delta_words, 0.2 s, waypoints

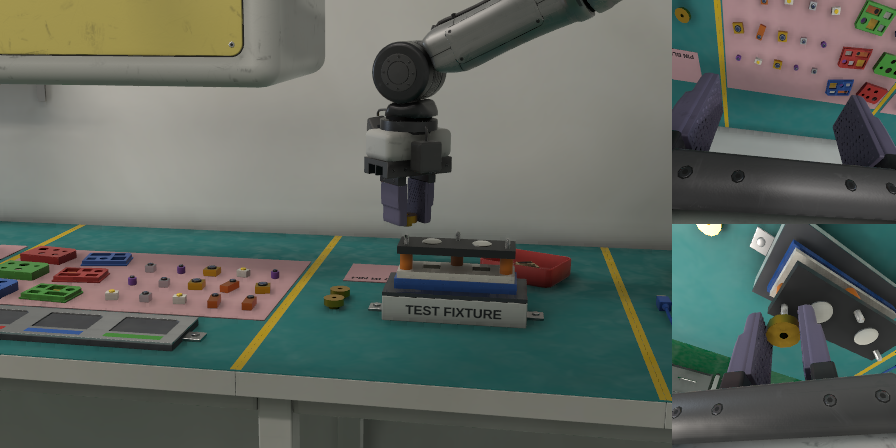R 88 238 1108, 0 100 0, 86 0 51, 25. L -195 74 1160, 0 100 0, -98 0 18, 94. Base. Camera 369, 0 22 97, 100 0 0

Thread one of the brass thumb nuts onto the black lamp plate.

R down 5 near 1 ccw 3 close 25 L right 0 B500500500
